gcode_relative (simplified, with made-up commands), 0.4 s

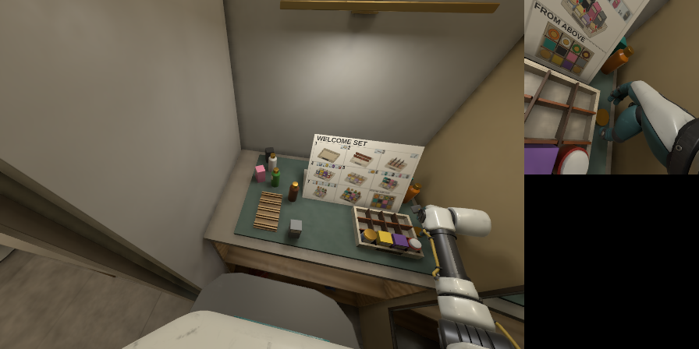R 489 -542 73, -6 -13 -99, 95 -31 -1, 57, tips 15 10 125, 24 83 126, 6 83 126, -10 40 66, -22 39 59. Base. Camera 69 9 719, 65 13 -75, 20 -98 0

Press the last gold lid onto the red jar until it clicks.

G91 G1 X0.3 Y-11.2 Z-10.7 A-0.1 B0.1 C0.3 S57.5
